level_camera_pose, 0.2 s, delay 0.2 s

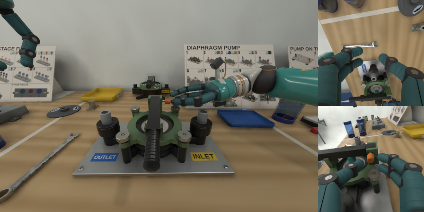R 51 110 279, -97 22 -3, -1 9 100, 25, tips 0 -22 145, 12 20 146, -12 21 147. L -297 8 230, 1 100 1, 19 -1 98, 28, tips 0 23 145, 12 -23 147, -12 -23 147. Base. Head 0 25. Camera 215, 0 42 91, 100 0 0
R513528320403522497499509600025t500500500i500500500m500500500 L426502308501600501519499598028t500500500i500500500m500500500 B500500500 E500500

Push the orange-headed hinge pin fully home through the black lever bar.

R513529325403522496498509600025m500501500 L426502308501600501519499598029t500499500 E501500
